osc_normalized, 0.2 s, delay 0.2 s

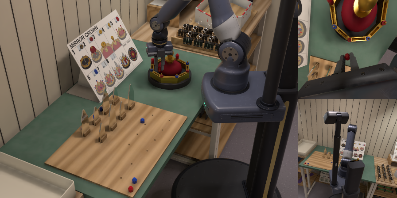R 352 -155 136, 0 1 -100, -99 -12 0, 17. Base. Camera 455 1448 1119, -3 -81 -59, -100 4 -1

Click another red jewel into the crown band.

[-0.018, -0.041, -0.082, 0.003, 0.005, -0.009, 1.00, 0.000, 0.000, 0.000]
